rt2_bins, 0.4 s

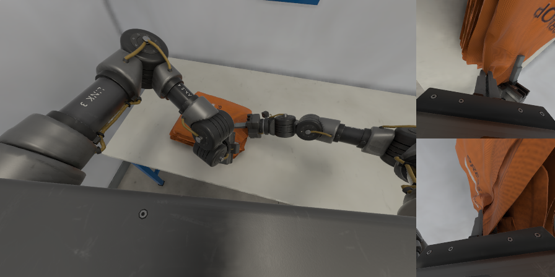R 497 -69 104, 16 91 -38, -6 -38 -92, 3. L 398 -79 116, 49 -46 -74, 83 -2 56, 3. Base. Head 5 60. Camera 117 6 645, 50 4 -87, 9 -100 0

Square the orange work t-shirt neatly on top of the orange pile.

0 129 127 128 125 128 124 255 126 127 119 127 126 130 244 128 128 128 128 128
